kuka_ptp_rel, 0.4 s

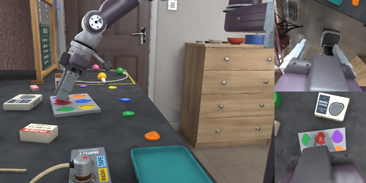R joints -5 92 0 33 5 28 -8, 717 -119 38, 45 8 -89, 16 -99 -1, 31. L joints 18 18 22 117 0 23 -18, 361 288 203, 0 0 -100, 0 -100 0, 94. Torso joints 790. Camera 704 541 207, -30 -92 -24, -95 31 2

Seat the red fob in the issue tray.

R: PTP_REL {A1 0.01, A2 2.00, A3 -0.67, A4 -1.65, A5 -0.04, A6 0.31, A7 0.04}
R: GRIP(22.8)
